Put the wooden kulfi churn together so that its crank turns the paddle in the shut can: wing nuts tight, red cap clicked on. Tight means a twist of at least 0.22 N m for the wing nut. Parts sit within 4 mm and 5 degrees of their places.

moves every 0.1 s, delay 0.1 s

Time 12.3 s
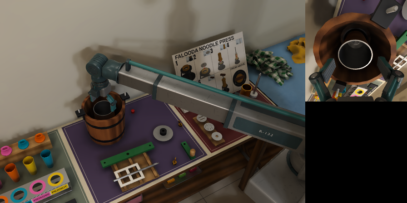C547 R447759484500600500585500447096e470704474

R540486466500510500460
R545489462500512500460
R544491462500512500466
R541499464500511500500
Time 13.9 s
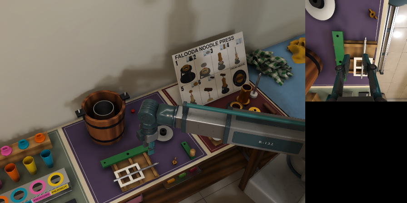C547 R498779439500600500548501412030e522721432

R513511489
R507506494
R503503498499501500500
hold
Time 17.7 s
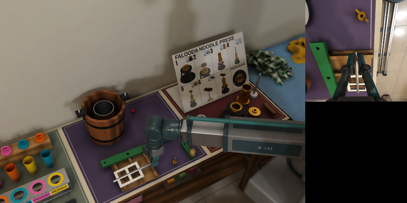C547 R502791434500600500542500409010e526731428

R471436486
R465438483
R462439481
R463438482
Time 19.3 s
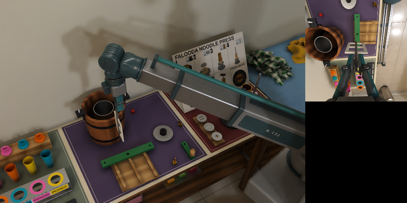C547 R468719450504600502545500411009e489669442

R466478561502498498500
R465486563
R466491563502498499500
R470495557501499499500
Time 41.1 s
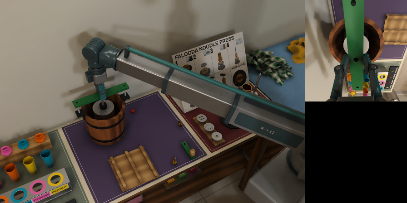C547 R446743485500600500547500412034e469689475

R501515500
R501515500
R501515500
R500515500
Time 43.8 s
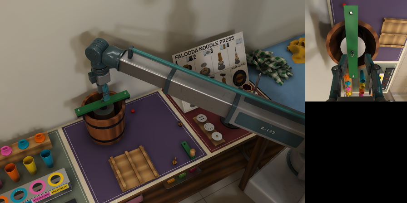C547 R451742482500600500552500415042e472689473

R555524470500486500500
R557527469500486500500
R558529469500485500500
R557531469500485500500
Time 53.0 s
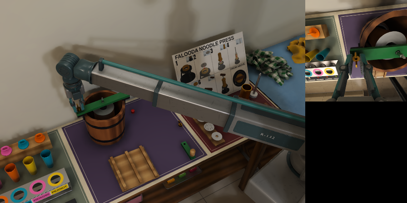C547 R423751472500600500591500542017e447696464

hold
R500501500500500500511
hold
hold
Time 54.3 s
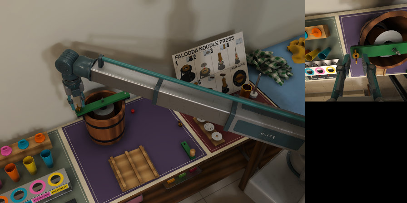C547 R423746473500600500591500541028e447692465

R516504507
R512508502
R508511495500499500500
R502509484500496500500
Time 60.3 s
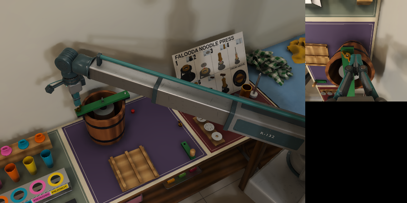C547 R422749478500600500448500585000e446695470

R499489488
R497493483
R497496481
R498498485
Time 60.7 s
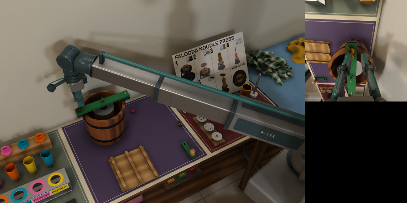C547 R424746476500600500446500584031e447692468

hold
hold
hold
hold
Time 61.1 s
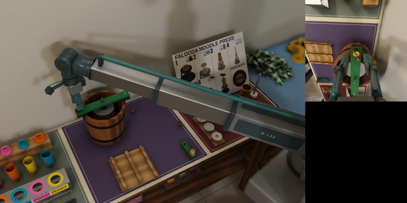C547 R423745472500600500446500584036e447691464

R500507500500498500500
R500515501500497500500
R500520501500497500500
R500519501
R500513500
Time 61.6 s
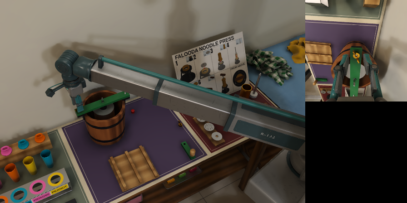C547 R423748472500600500444500583036e447694464

hold
hold
R500501500500500500464
hold
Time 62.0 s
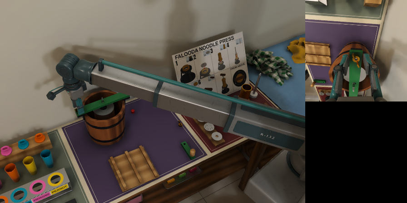C547 R423752472500600500444500583036e447697465

hold
hold
hold
hold
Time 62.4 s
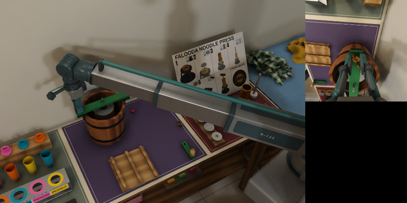C547 R423752472500600500444500583017e447697465

hold
hold
R500500500500519500500
R500500500500538500500
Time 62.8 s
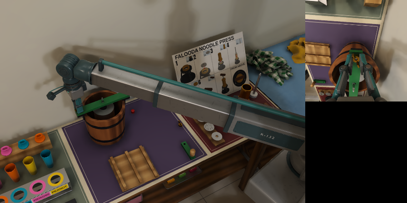C547 R423752472500600500444500583016e447697465

R500500500500555500500
R500500500500561500500
R500500500500564500500
R500500500500564500500
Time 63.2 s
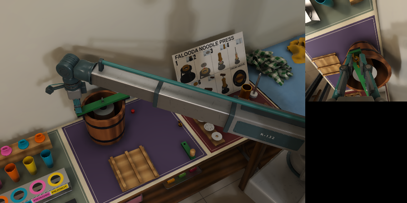C547 R423752472500600500487500599016e447697465

R500499500500565500500
R500499500500565500500
R500499500500565500500
R500499500500563500500
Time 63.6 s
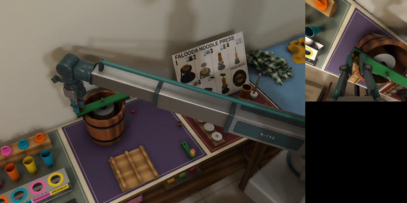C547 R423752472500600500554500584016e447697465

R500499500500556500500
R500499500500547500500
R500499500500531500500
hold
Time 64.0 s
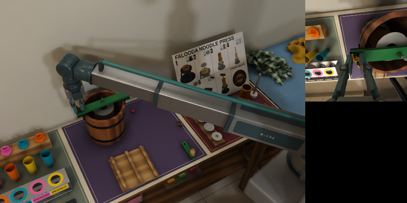C547 R423752472500600500593500537016e447697465

R500499500500508500500
hold
hold
hold
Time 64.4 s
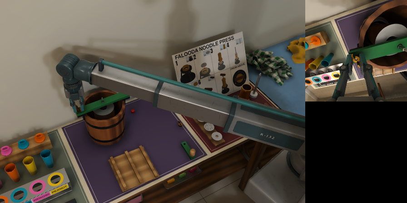C547 R423752472500600500597500524016e447697465

R500499499500501500516
hold
hold
hold
hold
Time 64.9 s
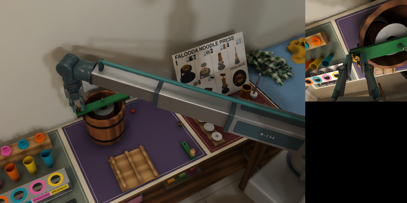C547 R423752472500600500597500523026e447697464

hold
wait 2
R501487501
R503474501500500500510
R511469503
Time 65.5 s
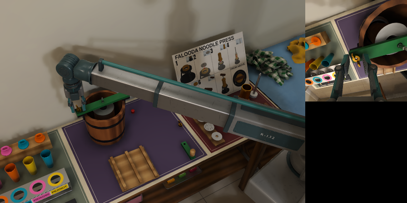C547 R423751472500600500597500523032e447697464

R522474504
R538486508500499500500
R552496511500498500500
R563506514500497500500
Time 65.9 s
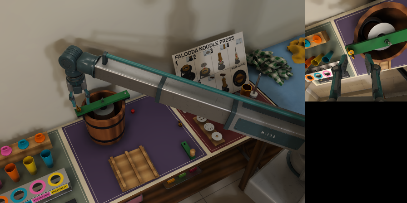C547 R428743473500600500597500523042e452689465

R567513515500497500500
R568517514500497500500
R568519514500497499500
R568521514
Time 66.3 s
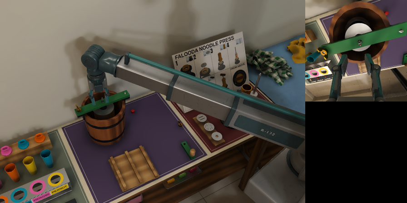C547 R448745477500600500597500526042e472692468

R568522514500497499500
R567525514500497500500
R566527514500497500500
R565529514500497500500
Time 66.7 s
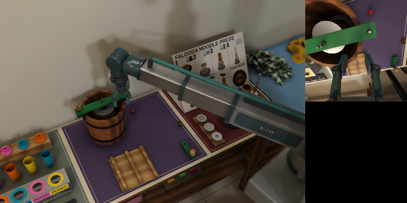C547 R470752481500600500596500529042e492698471

R564530514
R563532513500497500500
R562534513500497500500
R562535512500497500500
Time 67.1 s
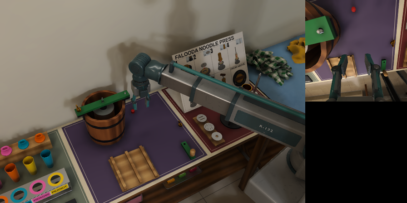C547 R490762485500600500595500532042e512706473

R561536513501497500500
R561537512501497499500
R559539512501497499500
R559539512500497499500
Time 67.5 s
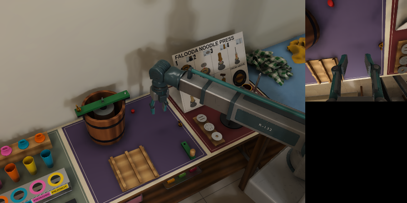C547 R510773489500600500594500535042e531716475

R557539512
R551534511500498500500
R541528509500498500500
R527518505
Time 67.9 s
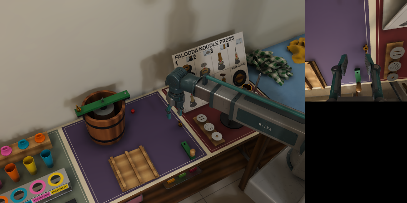C547 R528785493500600500593500538042e547726477

hold
hold
R501501500
hold
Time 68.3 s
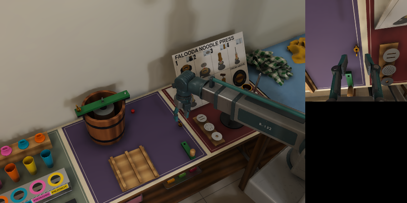C547 R534790494500600500592500539042e553730477

hold
R500510500500499500500
R500520501
R501529501500498500500
R501532501
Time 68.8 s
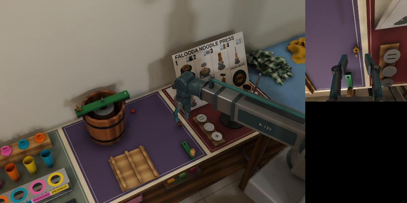C547 R535792494500600500592500540042e553731477

R501527500
R500521500
R500513500
hold
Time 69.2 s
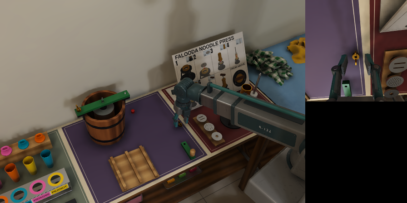C547 R535801494500600500591500541042e553739478

hold
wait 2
R500500500500500500460
R500500500500500500460
R500500500500500500460
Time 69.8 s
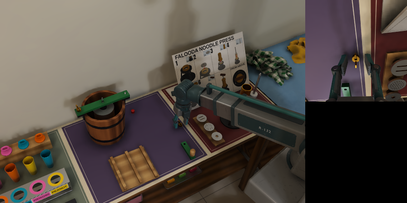C547 R535803494500600500591500541042e553740478

hold
R500500500500500500464
hold
hold
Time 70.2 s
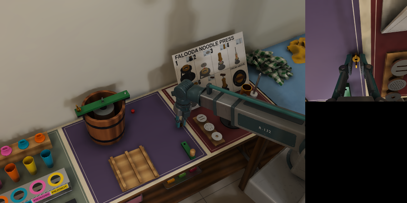C547 R535803494500600500591500541017e553740478

hold
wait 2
R499488500
R496476500
R487465500500498500500
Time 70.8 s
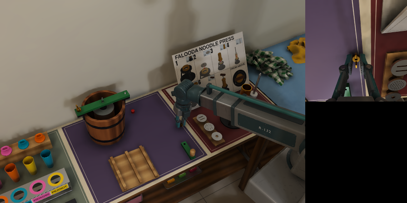C547 R535803494500600500591500541017e553740478

R476461501500496500500
R463457502500494500500
R454454502500493500500
R449452502500492500500
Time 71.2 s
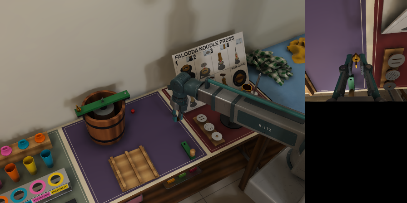C547 R529791494500600500590500544017e548731478

R448452502500492500500
R447452502500491500500
R447452502500491501500
R447452502500491501500
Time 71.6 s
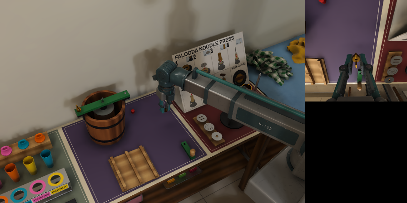C547 R513776495500600500586499551017e533718480

R446452502500492501500
R445453503500492500500
R443455502500492500500
R442458502500492500500
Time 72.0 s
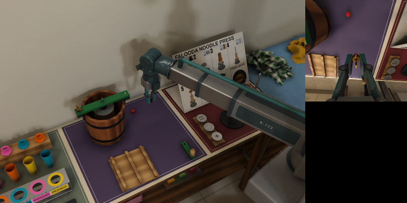C547 R496761496500600500581500559017e517705482

R442462502500492500500
R447471502500493500500
R455480502500494500500
R470489501
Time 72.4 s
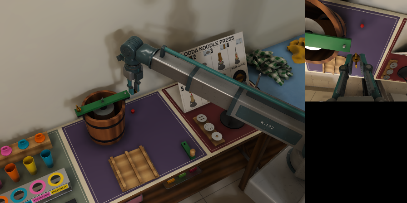C547 R478748497500600500575500566017e499694484

R484495501
hold
hold
hold
